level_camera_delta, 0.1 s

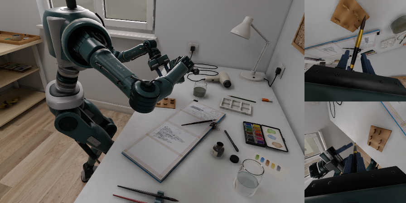R 113 427 938, -17 62 77, 20 78 -59, 11. L 98 462 996, 48 73 -48, 86 -28 42, 36. Base. Camera 1368, 2 53 85, 100 -3 0

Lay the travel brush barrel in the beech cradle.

R500500500500500500489 L502504497500500500500 B500500500
